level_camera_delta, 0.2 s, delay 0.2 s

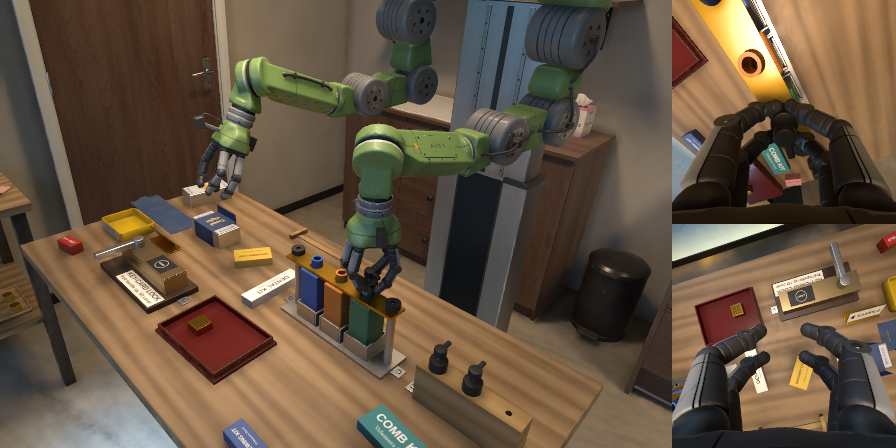R -257 435 977, -37 88 -28, -52 6 85, 37, tips 18 -26 146, 18 26 146, -18 26 146, -18 -26 146. L 75 514 740, 0 100 0, 96 0 26, 2, tips 20 8 145, 18 -10 145, -18 -8 145, -18 9 145. Base. Camera 1496, 1 47 88, 100 -3 0

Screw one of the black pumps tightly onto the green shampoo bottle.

R500500500500500500501t500500500i500501500m500500500r500500500 L500501500500604500498t499489495i500518491m500516491r500484492 B500500500
